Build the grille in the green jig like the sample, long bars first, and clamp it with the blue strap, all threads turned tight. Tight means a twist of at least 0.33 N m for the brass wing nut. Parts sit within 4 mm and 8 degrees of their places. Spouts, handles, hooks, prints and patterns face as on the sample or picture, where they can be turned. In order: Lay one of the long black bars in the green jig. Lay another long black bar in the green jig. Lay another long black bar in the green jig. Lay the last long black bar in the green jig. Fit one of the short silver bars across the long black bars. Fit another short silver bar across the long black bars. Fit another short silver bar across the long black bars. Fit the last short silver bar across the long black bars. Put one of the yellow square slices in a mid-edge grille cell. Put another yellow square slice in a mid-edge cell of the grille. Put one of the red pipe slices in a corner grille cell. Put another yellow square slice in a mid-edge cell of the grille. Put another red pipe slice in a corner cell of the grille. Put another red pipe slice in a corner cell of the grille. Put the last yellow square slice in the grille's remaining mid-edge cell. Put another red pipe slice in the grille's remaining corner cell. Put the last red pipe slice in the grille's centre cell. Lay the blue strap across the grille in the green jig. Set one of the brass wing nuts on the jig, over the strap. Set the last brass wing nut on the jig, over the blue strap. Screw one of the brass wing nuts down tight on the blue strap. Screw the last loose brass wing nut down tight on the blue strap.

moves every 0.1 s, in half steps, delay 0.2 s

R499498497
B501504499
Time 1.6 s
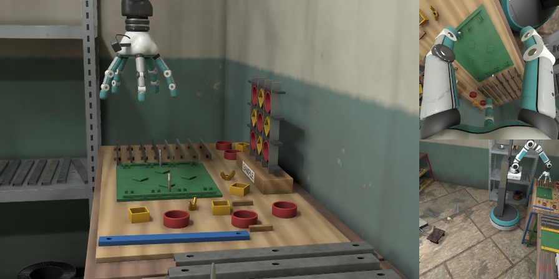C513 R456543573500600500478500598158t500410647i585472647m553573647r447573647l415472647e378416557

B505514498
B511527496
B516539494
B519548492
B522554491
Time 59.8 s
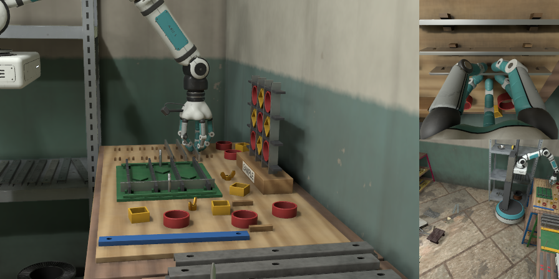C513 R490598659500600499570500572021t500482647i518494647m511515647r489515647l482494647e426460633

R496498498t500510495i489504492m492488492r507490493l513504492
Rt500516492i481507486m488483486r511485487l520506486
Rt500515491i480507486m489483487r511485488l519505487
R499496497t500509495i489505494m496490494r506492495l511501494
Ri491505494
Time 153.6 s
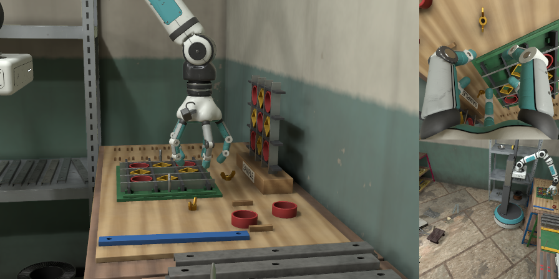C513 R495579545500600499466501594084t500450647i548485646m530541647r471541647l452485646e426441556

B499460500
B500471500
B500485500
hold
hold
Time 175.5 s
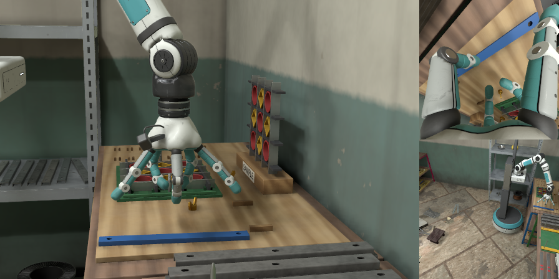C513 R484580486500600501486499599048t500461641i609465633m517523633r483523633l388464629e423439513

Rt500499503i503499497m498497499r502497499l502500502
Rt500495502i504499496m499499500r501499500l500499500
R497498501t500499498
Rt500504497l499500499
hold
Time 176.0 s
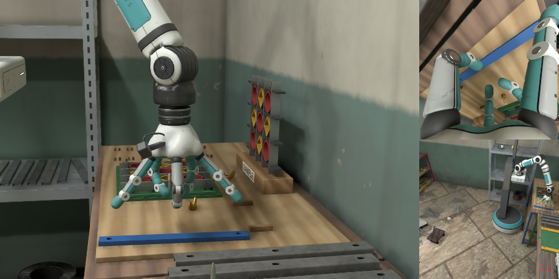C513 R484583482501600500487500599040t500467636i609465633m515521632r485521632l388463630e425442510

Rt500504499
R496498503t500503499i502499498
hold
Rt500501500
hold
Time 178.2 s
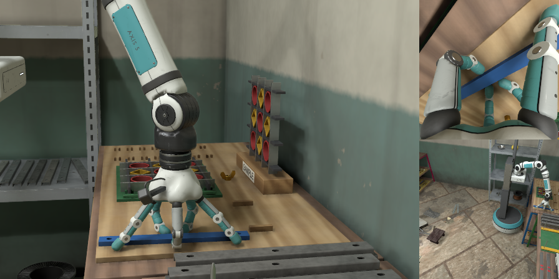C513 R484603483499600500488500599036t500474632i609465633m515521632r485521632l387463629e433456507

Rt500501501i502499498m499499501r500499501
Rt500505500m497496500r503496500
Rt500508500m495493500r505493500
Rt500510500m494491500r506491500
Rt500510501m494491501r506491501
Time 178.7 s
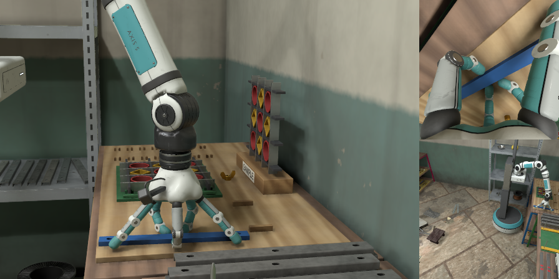C513 R484603483500600500488500599032t500476632i613463629m514520632r486520632l387463629e433456507

Rt500505495i498501502m497495495r503495495l503501502
Rt500513487i496502504m493489488r507489488l505502505
Rt500519480i493503506m489485482r511484482l506502505
Rt500518484i493502506m491485486r509485486l506502505
R496496503t500520485i494502505m492483487r508483487l506502505
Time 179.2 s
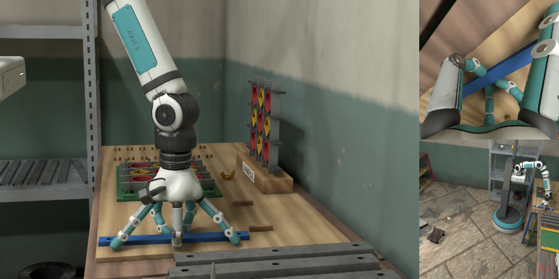C513 R484604483500600501487499599024t500479632i611464631m511517632r490517632l390464631e433456507

R496488503i494502505m494483488l506502505
R497482501500500500500i494502505r505483488l506502505
R497476501t500519484i494502505m495482487r505482487l506502505
R496468503i494502504r505482486l506502504
R498462510500504500500t500520483i496501503l506502504
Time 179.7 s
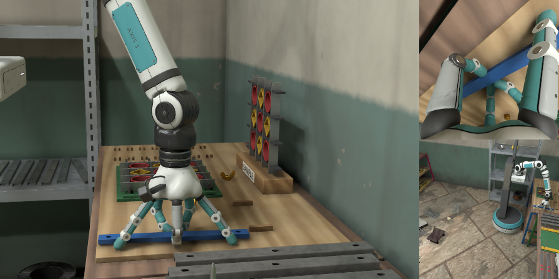C513 R484602483500600500487500599022t500480632i605466636m508517632r492517632l395466636e432455507

R495456538500516500500m496482486r504482486l507502504
R491454566500530500500i497501502r504481486l507502504
R489460583500536500500i499500500m497481486l507502504
R488468585500538500500
R488474585500538500500i499500500r503481486l504501502
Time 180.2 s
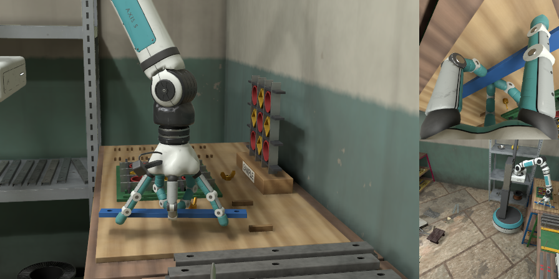C513 R483592493500600500503500600022t500480632i599468641m508517632r492517632l405469642e429447512

R487478584500538500500t500520482i496501502l503501501
R487480584500538500500i495502503m498481487r502481486
R487482584500538500500i495502503l502501501
R488482585500538500500
R488484585502538501500i497501501m499481487r501481487
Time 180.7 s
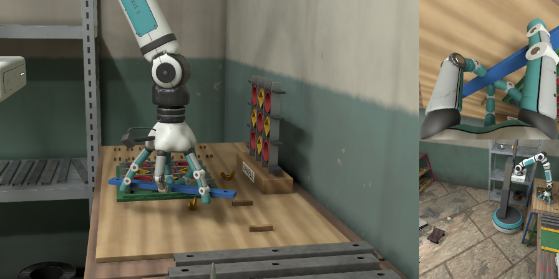C513 R480588513500600500534500594022t500480632i595469642m508517632r492517632l410471645e427439526

R489486583502540501500
R487488583500540500500
R487488583501538498500i498501501m500481488r500480487
R487486583501538498500
R487488584502538501500
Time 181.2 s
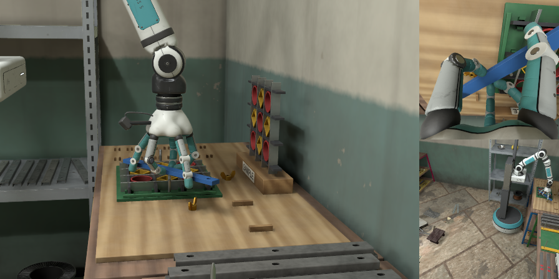C513 R477585539500600499568501573022t500480632i591471644m508517632r492517632l411471645e425435538

R489492583502538501500m501481488r499480488
R489494583500538500500
R487494583500538500500
R488496581502538501500m502480488r498480487
R489500574503536499500
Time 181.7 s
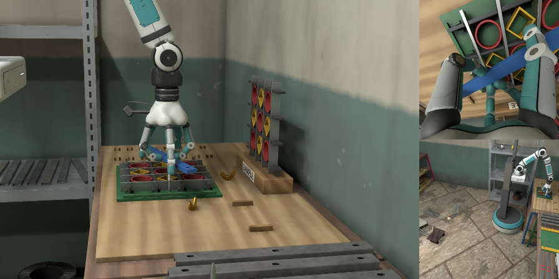C513 R474583562500600499590501544022t500480632i589471645m508517632r492517632l411471645e423433551

R491504562501530498500
R491508547500522500500m503480489r497480488
R496506527502514501500
R498504510
hold
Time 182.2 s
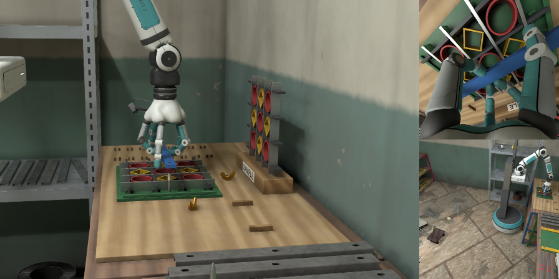C513 R472585579500600499598501518022t500479633i589471645m509516632r491516632l411471645e422435561

hold
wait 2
Rm502481488r497481488
R500496496
hold
hold
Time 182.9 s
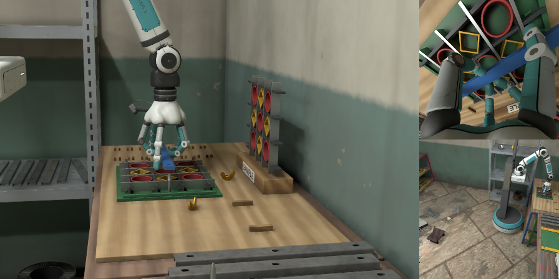C513 R472586580500600500599500517023t500479633i589471645m510516633r490516633l411471645e422436562

hold
R499498497503500499500
R500500496504500497500t500521480m503481488r496481488
R498502495504500497500
R499502497
R499504497
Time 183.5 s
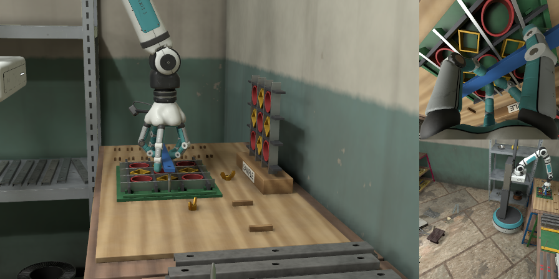C513 R472587579501600502599499517023t500479633i589471645m510516633r490516633l411471645e423436562

R499504497
R499506497
R498506499m504481489
R498504499
hold
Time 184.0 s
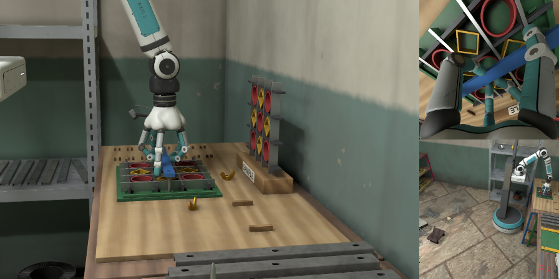C513 R472589579501600502598499517023t500479633i589471645m511515633r489515633l411471645e424438562

Rr496481489
hold
Ri507497496l492497495
Ri514495491l487495492
Ri515495491l485495491
Ri514496490l486495490
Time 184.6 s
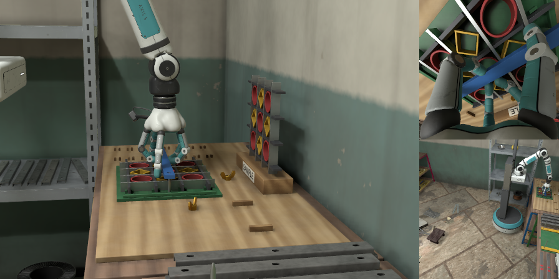C513 R472590579501600502598498517023t500478633i592470644m511515633r489515633l408470644e425438562

Ri512496490l488496490
hold
hold
hold
hold
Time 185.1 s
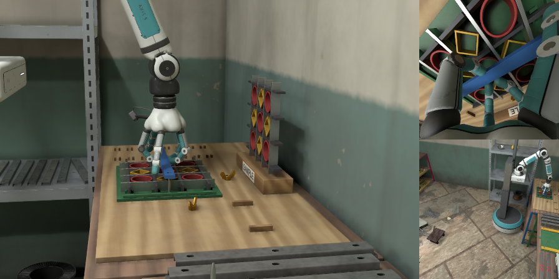C513 R472590579501600502598498517023t500478633i611464630m511515633r489515633l390464631e425438562

hold
R499502497
R499508497
R499514497
R499514497
R496512498
R498504499
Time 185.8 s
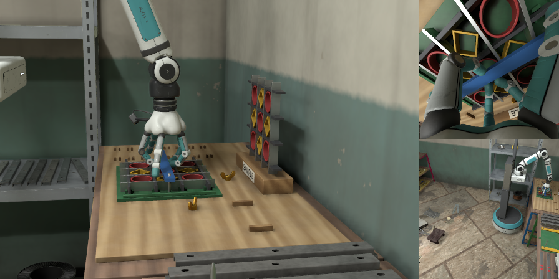C513 R473593579501600502598498517023t500478633i612464629m511515633r489515633l389464629e426440562

R498498499
R499498497
hold
hold
Rt500512491m501490495r499490495
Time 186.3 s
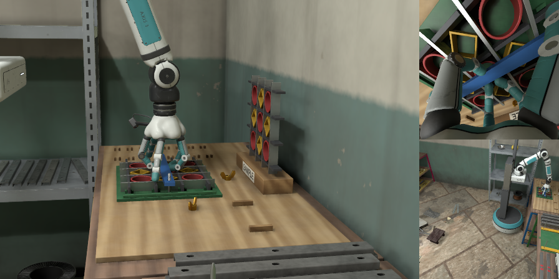C513 R472595579501600502598498517023t500478633i612464629m511515633r489515633l389464629e427442563

Rt500501500m499500500r500499500
Rt500499500m500501500r500501500
Rt500499500m501501500r499501500
Rt500499499m502501500r499501500
Rt500499499m502501500r498501500
R498494499t500495499m503504500r496504500
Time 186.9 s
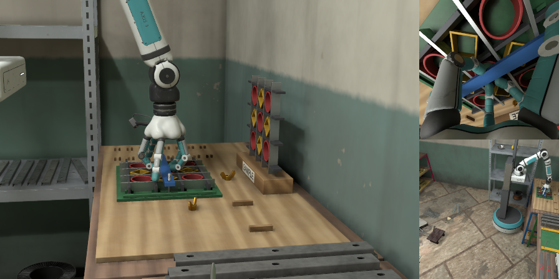C513 R472595579501600502598498517026t500476634i612464629m512516633r489516633l389464629e427442563

R498490499t500494499m504506500r495506500l499500500
R497482496t500496499i500500501r496506500
R497474496500498500500t500499500i501500500l500500501
R498464499497496501500t500501500i500500501m501502500l499500500
R498460499496496503500i501500500
R498468499496496503500
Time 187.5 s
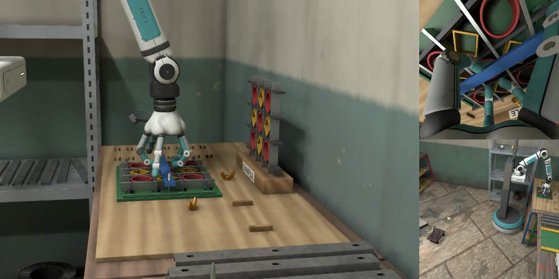C513 R472592579501600502598498517039t500471633i612463629m516521633r484521633l387463629e425439562

R499482497
hold
hold
hold
Rt500498502i500500499m501502502r499502502l501500501
